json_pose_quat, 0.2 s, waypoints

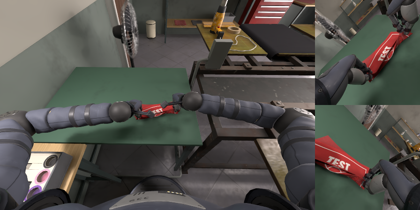R 512 -100 32, 4 0 -100, 99 14 4, 0, tips 18 33 124, 22 48 125, 7 48 126, -12 47 122, -28 49 109. L 463 98 37, 4 0 -100, -99 13 -4, 0, tips 16 -41 125, 22 -53 127, 4 -49 125, -12 -47 122, -27 -49 110. Base. Head 0 52. Camera 126 0 556, 62 0 -79, 0 -100 0
{"right": {"position": [0.512, -0.100, 0.032], "rotation": [0.016, 0.656, 0.754, 0.013], "gripper": 0.000, "thumb": [0.018, 0.033, 0.124], "index": [0.022, 0.048, 0.125], "middle": [0.007, 0.048, 0.126], "ring": [-0.012, 0.047, 0.122], "little": [-0.028, 0.049, 0.109]}, "left": {"position": [0.463, 0.098, 0.037], "rotation": [0.016, -0.657, 0.753, -0.015], "gripper": 0.000, "thumb": [0.016, -0.041, 0.125], "index": [0.022, -0.053, 0.127], "middle": [0.004, -0.049, 0.125], "ring": [-0.012, -0.047, 0.122], "little": [-0.027, -0.049, 0.110]}, "base": [0.000, 0.000, 0.000], "head": [0.000, 0.907]}

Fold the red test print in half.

{"right": {"position": [0.499, -0.100, 0.029], "rotation": [0.014, 0.656, 0.754, 0.011], "thumb": [0.019, 0.068, 0.108], "index": [0.018, 0.028, 0.115], "middle": [0.005, 0.038, 0.120], "little": [-0.027, 0.049, 0.109]}, "left": {"position": [0.449, 0.099, 0.032], "rotation": [0.023, -0.657, 0.753, -0.019], "thumb": [0.020, -0.079, 0.104], "index": [0.019, -0.029, 0.115], "middle": [0.005, -0.040, 0.119], "ring": [-0.012, -0.048, 0.122]}, "head": [-0.003, 0.907]}
